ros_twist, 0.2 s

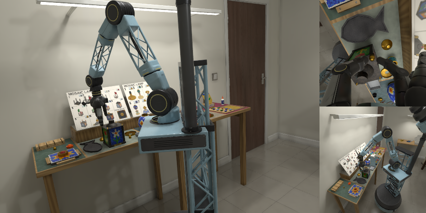R 495 -272 159, -1 -4 -100, 26 -96 3, 21, tips 0 -24 176, 30 123 158, 0 21 178, -30 123 158. Base. Camera 20 1085 502, 5 -98 -20, -100 -4 -9

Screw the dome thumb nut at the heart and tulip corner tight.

twist: {linear: {x: 0.003, y: -0.002, z: -0.017}, angular: {x: 0.18, y: 0.05, z: 1.43}}
gripper: {position: 0.021}
thumb: {thumb_x: 0.000, thumb_y: 0.000, thumb_z: 0.000}
index: {index_x: 0.000, index_y: 0.000, index_z: 0.000}
middle: {middle_x: 0.000, middle_y: 0.000, middle_z: 0.000}
ring: {ring_x: 0.000, ring_y: 0.000, ring_z: 0.000}
cmd_vel: {linear: {x: 0.000, y: 0.000}, angular: {z: 0.00}}
